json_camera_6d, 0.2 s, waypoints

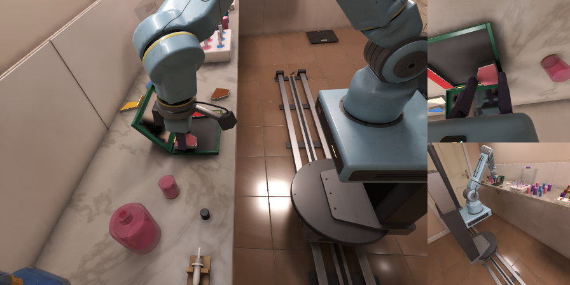R -64 0 465, 0 68 74, -8 73 -68, 39. Base. Camera 1261, -12 -67 -74
{"arm": {"position": [-0.064, 0.000, 0.465], "rotation": [0.997, 0.063, -0.052, -0.082, 0.733, -0.675], "gripper": 0.039}, "base": [0.000, 0.000, 0.000]}

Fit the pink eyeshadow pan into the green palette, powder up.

{"arm": {"position": [-0.063, 0.003, 0.469], "rotation": [0.997, 0.063, -0.052, -0.082, 0.734, -0.675], "gripper": 0.034}, "base": [0.000, 0.000, 0.000]}
